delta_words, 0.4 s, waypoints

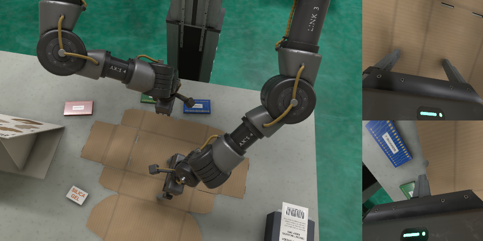R -14 900 468, 7 100 6, -25 7 -97, 0. L -22 926 227, -37 92 10, 25 0 97, 109. Base. Camera 943, 3 90 43, 100 -3 0

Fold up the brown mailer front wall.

R left 2 down 27 near 4 tipnear 10 tipleft 2 open 1 L right 1 down 10 away 3 tipaway 0 open 1 B500500500
